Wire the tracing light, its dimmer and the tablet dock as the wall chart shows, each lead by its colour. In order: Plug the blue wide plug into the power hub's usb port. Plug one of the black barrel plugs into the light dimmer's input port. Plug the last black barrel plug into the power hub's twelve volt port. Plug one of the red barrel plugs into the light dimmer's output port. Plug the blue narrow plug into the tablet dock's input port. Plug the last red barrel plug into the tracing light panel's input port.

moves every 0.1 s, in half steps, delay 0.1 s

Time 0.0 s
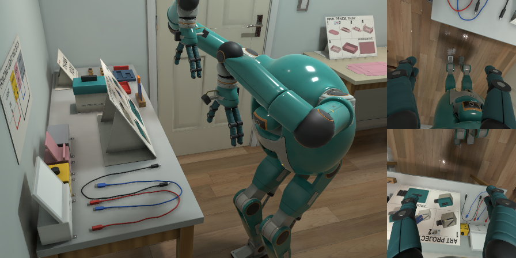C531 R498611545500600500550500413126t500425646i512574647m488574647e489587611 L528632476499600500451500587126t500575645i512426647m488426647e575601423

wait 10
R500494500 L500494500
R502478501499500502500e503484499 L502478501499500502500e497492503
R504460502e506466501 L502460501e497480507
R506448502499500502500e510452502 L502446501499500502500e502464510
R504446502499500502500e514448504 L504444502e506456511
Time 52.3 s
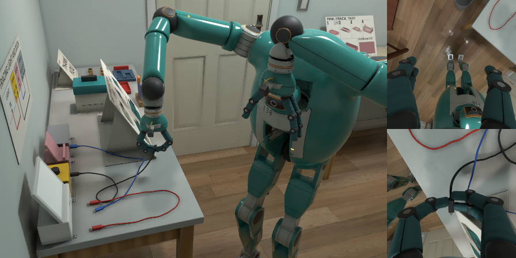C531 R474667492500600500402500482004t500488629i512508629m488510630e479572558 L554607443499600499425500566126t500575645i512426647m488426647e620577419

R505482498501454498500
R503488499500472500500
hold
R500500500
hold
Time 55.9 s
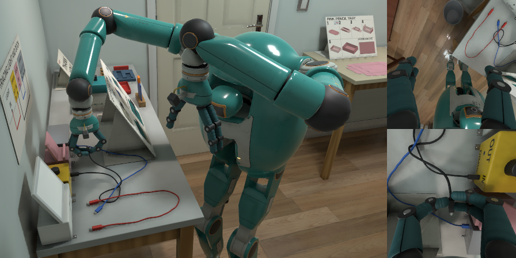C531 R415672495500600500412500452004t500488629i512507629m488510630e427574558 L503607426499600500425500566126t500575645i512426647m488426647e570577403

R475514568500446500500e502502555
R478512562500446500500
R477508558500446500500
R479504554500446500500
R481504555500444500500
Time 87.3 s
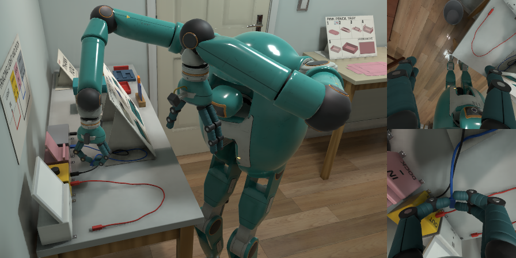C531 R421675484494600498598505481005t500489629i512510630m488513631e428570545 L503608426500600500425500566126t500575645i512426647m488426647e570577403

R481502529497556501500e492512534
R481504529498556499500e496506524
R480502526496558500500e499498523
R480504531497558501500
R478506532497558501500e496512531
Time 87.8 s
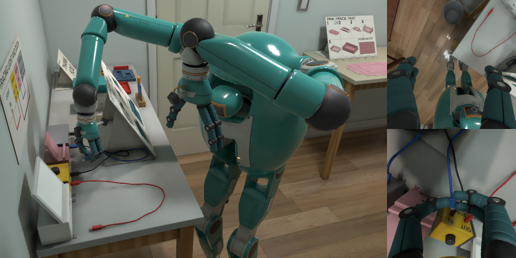C531 R415676493493600499570505429005t500489629i512510630m488513631e427571552 L503608426499600500425500566126t500575645i512426647m488426647e570577403

R476508531497556503500e496514531
R472522529497550503500
R473534523499542502500
R480532511499526502500
R489528504
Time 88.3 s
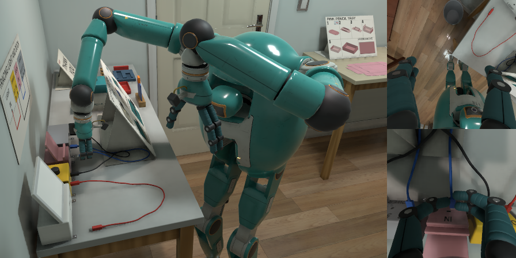C531 R409681500491600501536504407005t500489629i512510630m488513631e426576556 L503608426499600499425500566126t500575645i512426647m488426647e570577403

R494516499
R496508498
hold
hold
L500500500
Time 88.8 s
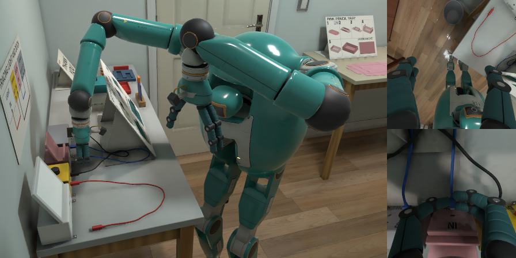C531 R408685500490600500535504406005t500489629i512510630m488513631e426577555 L503607426499600499425500566126t500575645i512426647m488426647e570577403

hold
R500500500499500502500
R494500499496500514500
R487498499492500525500e500500515
R489500495492500525500e499506513
R490502498495500517500
R493502497497500507500
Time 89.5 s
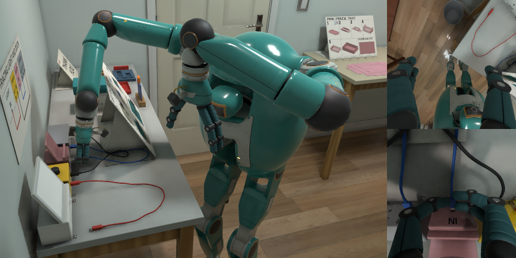C531 R405685499474596495534504406005t500489629i512510630m488512631e426577557 L503607426499600499425500566126t500575645i512426647m488426647e570577403

R494502498
R494502498
R494502498
R494502499
R494504499
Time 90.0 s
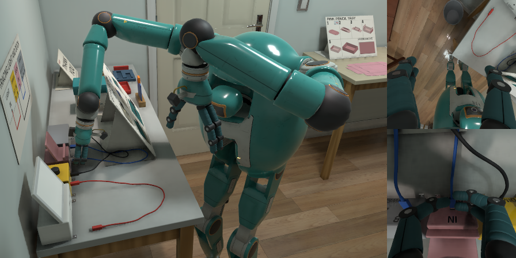C531 R404685499474596495534504406005t500489629i512510630m488512631e426578557 L503607426499600499425500566126t500575645i512426647m488426647e570577403

R494504498t500510494i500493496m500490495
R494504498t500511493i500492495m500489494
Rt500512492i500491495m500488494
Rt500513491m500487493
Ri500490495
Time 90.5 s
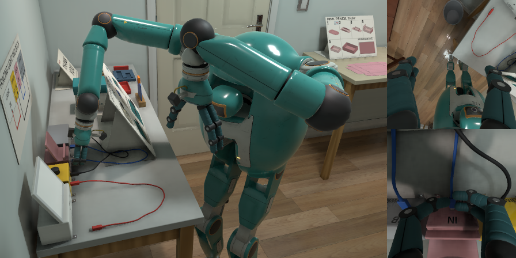C531 R403686498474596495534504406005t500489629i512509630m488512631e426578556 L504607426499600499425500566126t500575645i512426647m488426647e570577403

hold
hold
R496500498494500498500
R494498499489500495500
R492498499491500496500
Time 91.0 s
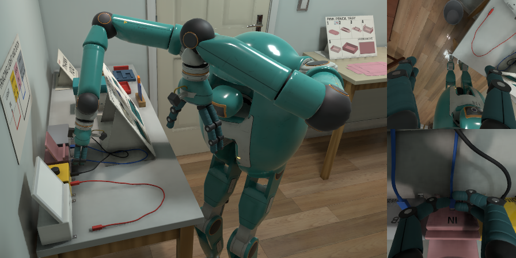C531 R403686498475596492534501406004t500489629i512509630m488512631e426578559 L504607426499600500425500566126t500575645i512426647m488426647e570577403

R488500497
R486500496
R485498494
R483498495
R481500494
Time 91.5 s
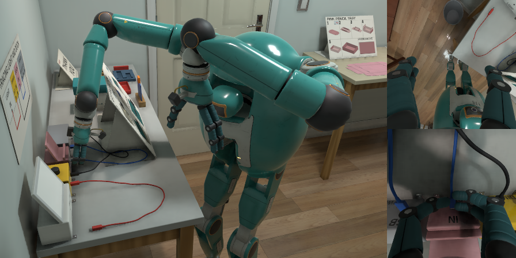C531 R402685498476597490534498406004t500489629i512509630m488512631e426579559 L504607426499600499425500566126t500575645i512426647m488426647e570577403

hold
hold
hold
R493500497
R496500498
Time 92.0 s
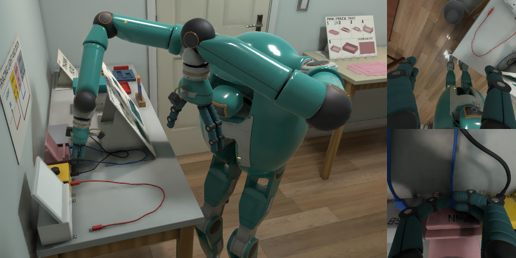C531 R402685498476596490534498406004t500489629i512509630m488512631e426579559 L504607426499600499425500566126t500575645i512426647m488426647e570577403

R500500500
R504500502
hold
R502502501500500500500t500510494i500493496m500489495
Rt500511493i500492495
Rt500512492i500491495m500488494
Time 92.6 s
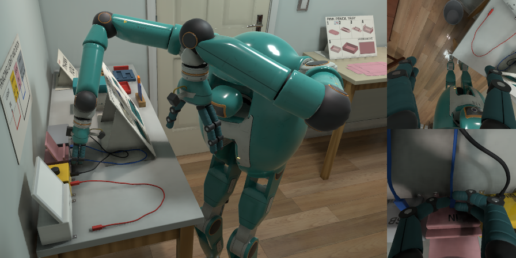C531 R402685498475596489534498406004t500489629i512509630m488512631e426578560 L503607426499600499425500566126t500575645i512426647m488426647e570577403

Rt500513492
Rt500508494i500495496m500492495
Rt500499499i500503499m500500499
Rt500492500i500509500m500506500
Rt500491501i500510501m500507500
R502500501t500491501m500507500
Rt500496500i500503500m500503500
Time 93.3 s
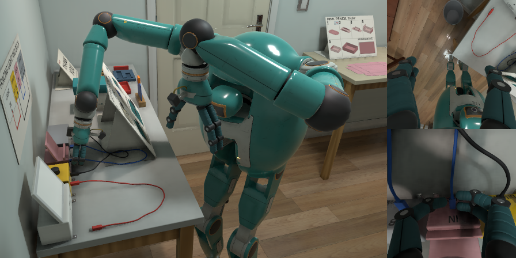C531 R403686498476596489534498406021t500480630i512518631m488519630e426579560 L503607426499600499425500566126t500575645i512426647m488426647e570577403

Rt500499500i500501500
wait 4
R500498500
R504486502
R508472501
R518458494
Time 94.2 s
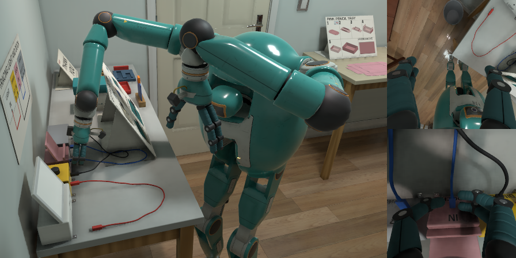C531 R403683498475596489534498406022t500480630i512519630m488519630e426577561 L503607426499600500425500566126t500575645i512426647m488426647e570577403

R529450484501500498500
R540456458502500496500e505476474
R547470431503498493500e504482441
R548486414504498491500
R545494404504498491500
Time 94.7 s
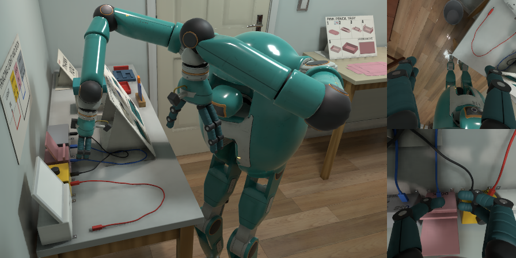C531 R413673487479597490535498406022t500480630i512519630m488519630e427572552 L503607426499600499425500566126t500575645i512426647m488426647e570577403

R545500404507498490500
R544500401505498489500
R544500401505498489500e520520406
R544500401506498487500e527522405
R544500401505498489500e534528410
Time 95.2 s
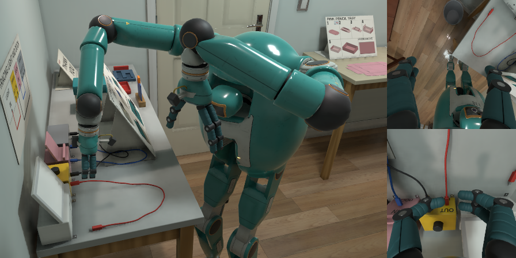C531 R425673460489599495536500407022t500480630i512519630m488519630e432578525 L503608426500600499425500566126t500575645i512426647m488426647e570577403

R544500401504498491500e541534413
R545504404504498491500e548540414
R541506409504498491500e553542416
R535510419502498494500
R527518437502498496500
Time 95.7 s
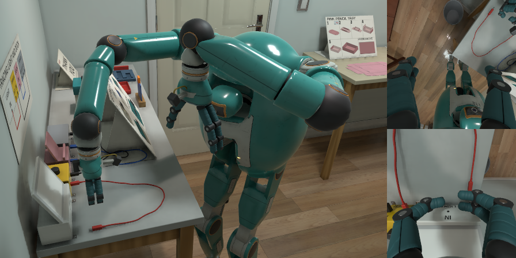C531 R438674432499600500538501407022t500480630i512519630m488519630e445589502 L503608426500600499425500566126t500575645i512426647m488426647e570577403

R516524463
R507526483
R501518494
R499510497
hold
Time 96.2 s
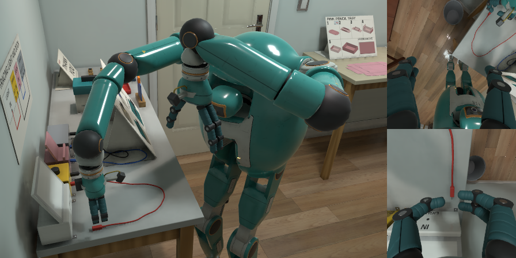C531 R440679427500600501538501408022t500480630i512519630m488519630e450596496 L503607426499600499425500566126t500575645i512426647m488426647e570577403

hold
hold
R498516499498502499500
R498534499
R500548500500504500500
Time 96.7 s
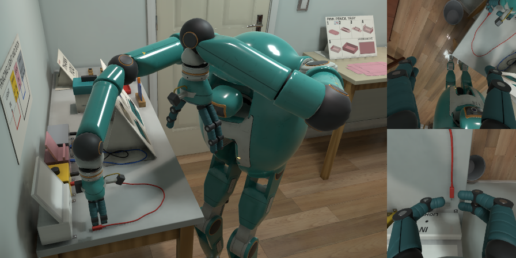C531 R440684427500600500537500407022t500480630i512519630m488519630e451598496 L503608426499600500425500566126t500575645i512426647m488426647e570577403

R501552498500504500500t500505500i500496500m500496500
R498544499t500506500i500495500m500495500
R500530500
R500514500t500504500i500495500m500495500
Ri500495500m500495500
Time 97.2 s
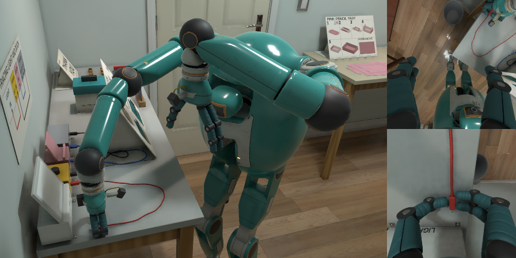C531 R440693427500600500536500407011t500486630i512514630m488514630e454606495 L503607426499600499425500566126t500575645i512426647m488426647e570577403

Rt500503500i500495500m500495500
Rt500498500i500495500m500495500
Rt500501499i500499499m500498499
Rt500506496i500495497m500495497
Rt500513492i500492495m500492495
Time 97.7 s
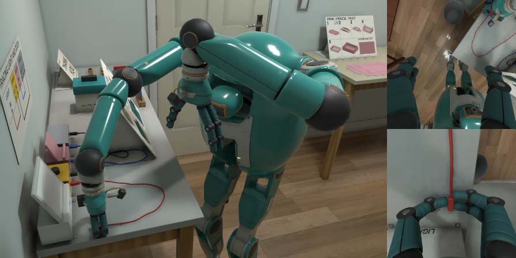C531 R440693426500600500536500407006t500487629i512510630m488510630e454606495 L503607426499600500425500566126t500575645i512426647m488426647e570577403

Rt500514491i500489494m500489494
hold
Rt500513492
hold
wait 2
R500490500
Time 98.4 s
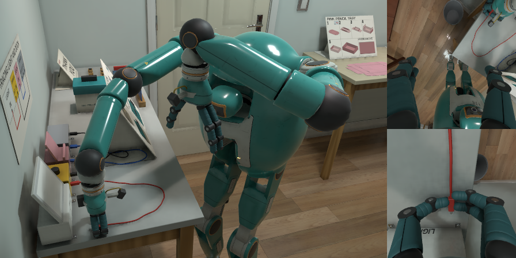C531 R440693426500600500536500407004t500488629i512508630m488510630e454606495 L503607426499600499425500566126t500575645i512426647m488426647e570577403

R500478500
R496464505e486466507
R492458514e477456514
R480460531
R468472549
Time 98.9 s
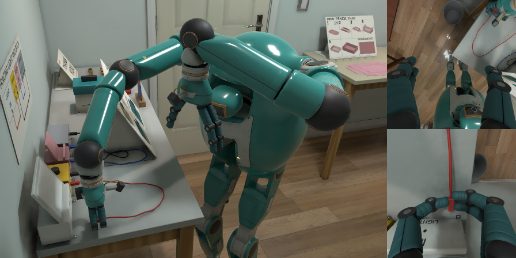C531 R438684430500600500536500407004t500488629i512508630m488510631e448597499 L503607426499600500425500566126t500575645i512426647m488426647e570577403

R460488553
R464502543500498500500
R474512526
R481514509
R488510502
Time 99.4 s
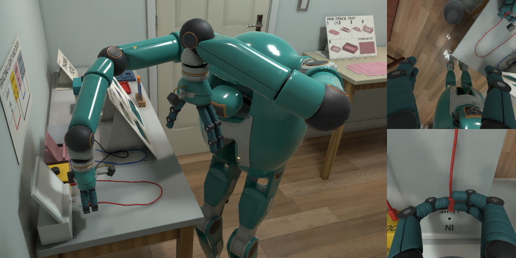C531 R430684439500600499536499407004t500488629i512508630m488510631e440595507 L503607426499600500425500566126t500575645i512426647m488426647e570577403

R494504499
hold
R500502500
hold
hold
R494498498
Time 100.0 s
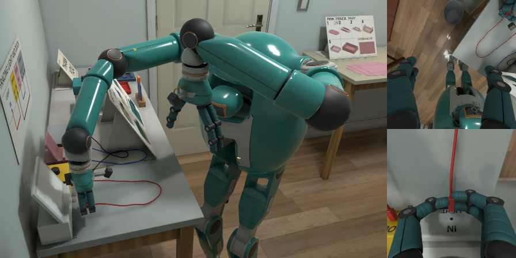C531 R429685439500600500536500407004t500488629i512508630m488510631e441596507 L503607426499600499425500566126t500575645i512426647m488426647e570577403

R490498498
R488500497
R489502495
R491502496
R491504496
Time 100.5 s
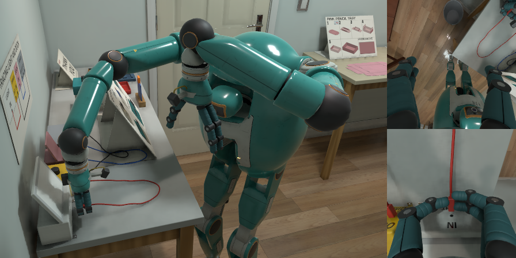C531 R426685438500600500536500407004t500488629i512508630m488510631e442597506 L503607426499600499425500566126t500575645i512426647m488426647e570577403

R491502496
R491500496
R490500498
R490500498
R489500495
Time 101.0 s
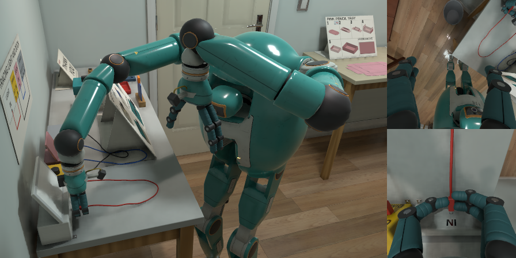C531 R424685438500600500537500407004t500488629i512508630m488510631e443599505 L503607426499600499425500566126t500575645i512426647m488426647e570577403

R486500496
R485498496
R483498495
Rt500514491i500489494m500488493
hold
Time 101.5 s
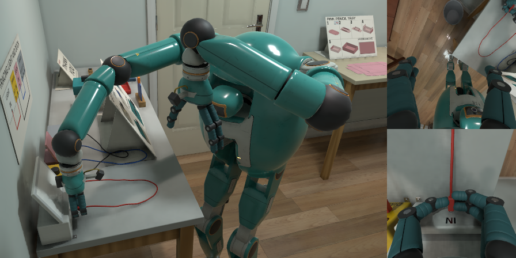C531 R423685437500600500536500407004t500488629i512508630m488510631e444600504 L504607426499600499425500566126t500575645i512426647m488426647e570577403

hold
hold
R494500499
R497500501
R501498503
R504498502
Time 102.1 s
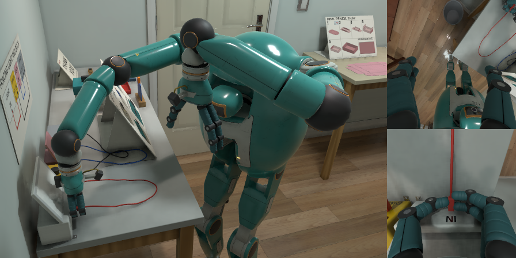C531 R422685437500600500536500407004t500488629i512508630m488510631e443600504 L503607426499600499425500566126t500575645i512426647m488426647e570577403

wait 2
Rt500512492i500491495m500489494
Rt500505496i500499498m500497497
Rt500496499i500507500m500505499
Rt500493500i500510501m500508500
Rt500492500i500510501m500508500
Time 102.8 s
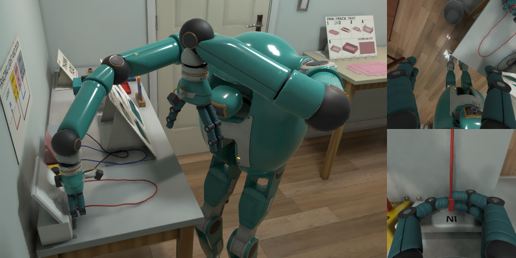C531 R423685437500600500536500407008t500486629i512511629m488512630e443600504 L503607426499600499425500566126t500575645i512426647m488426647e570577403

R500500500t500494501i500506501
Rt500498500m500502500
hold
Rt500501500
hold
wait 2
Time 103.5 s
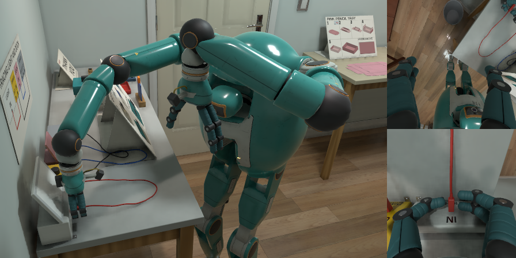C531 R423685437500600500536500407021t500481629i512518630m488519631e443600504 L503607426499600499425500566126t500575645i512426647m488426647e570577403

R502494501
R506482502e497478501
R509466504e493466506
R513452506e488458512
R519442510
R526428515
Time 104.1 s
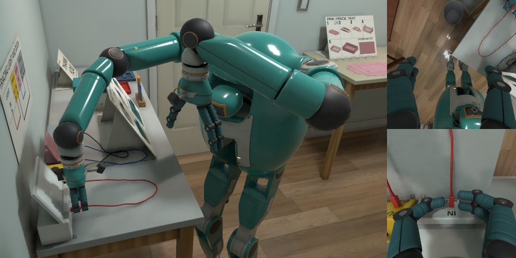C531 R425677438500600500536500407021t500481629i512518630m488519631e440590508 L503608426499600500425500566126t500575645i512426647m488426647e570577403

R532418522501502498500t500491500i500509500m500508500
R533416534503504499500t500485501i500515501m500514501
R533420540503504499500e486432544
R530424541501506498500t500492501m500509501e490434544
R526434537501506498500
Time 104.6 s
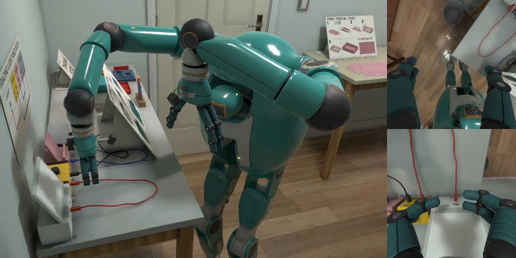C531 R434655446500600500534500406046t500468630i512531631m488530632e436572519 L503608426499600500425500566126t500575645i512426647m488426647e570577403

R520442530i500501501
R518458525503502499500
R513470516
R507482509
R503492503
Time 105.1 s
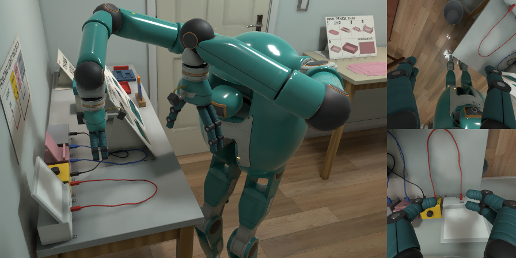C531 R439643453500600500531500405050t500466631i512533632m488533632e435565526 L503607426499600500425500566126t500575645i512426647m488426647e570577403

R502498501500500500500
hold
hold
hold
hold
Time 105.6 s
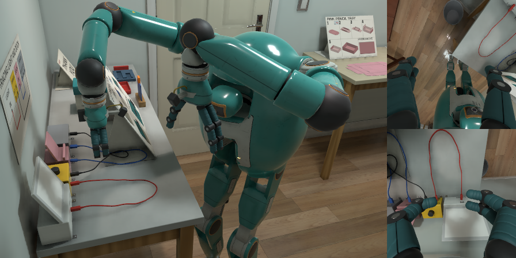C531 R439642453500600500531500405050t500466631i512533632m488533632e435565526 L503607426499600499425500566126t500575645i512426647m488426647e570577403

hold
hold
hold
hold
hold
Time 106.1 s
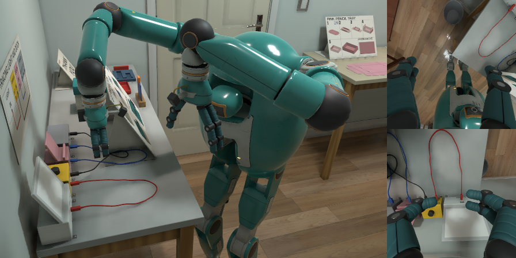C531 R439642453500600500531500405050t500466631i512533632m488533632e435565526 L503607426499600499425500566126t500575645i512426647m488426647e570577403

done
